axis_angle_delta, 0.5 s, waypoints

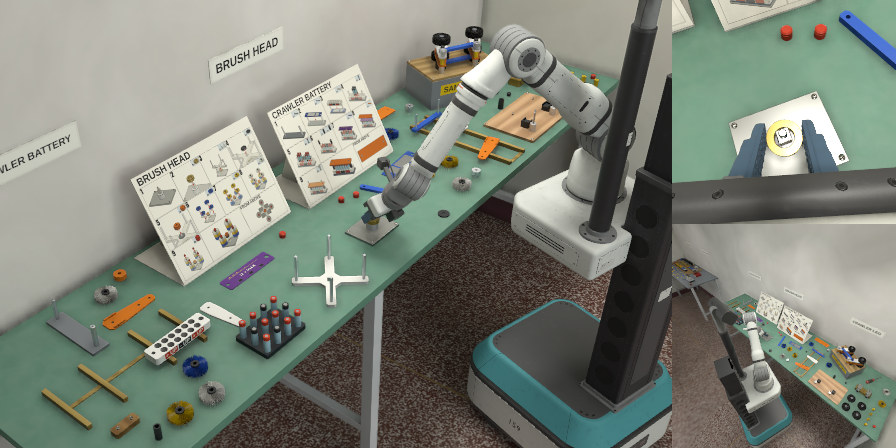R 329 524 45, 63 0 -78, 0 -100 0, 34. Base. Camera -1015 1604 1239, 66 -48 -58, -58 -81 0

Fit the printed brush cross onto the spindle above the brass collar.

position: 0.0 0.0 0.8; gripper: 4.7
